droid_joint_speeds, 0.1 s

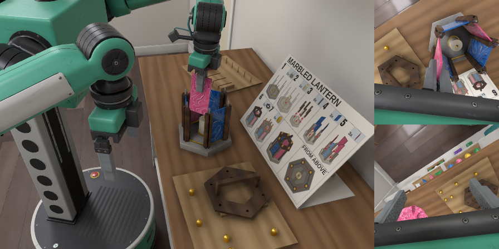R joints 153 80 -130 123 -69 104 -138, 400 -418 322, 0 0 -100, 0 100 0, 110. L joints 106 13 -94 98 -72 89 -112, 500 -45 252, -6 2 -100, 27 96 0, 2. Torso joints 608. Base. Camera 599 -825 740, -14 77 -63, 98 18 1

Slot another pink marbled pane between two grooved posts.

[0.00, 0.00, 0.00, 0.00, 0.00, 0.00, 0.00, 0.00, 0.04, 0.05, -0.06, 0.27, -0.22, -0.16, 0.20, 1.00, 0.000, 0.000, 0.000, 0.00]
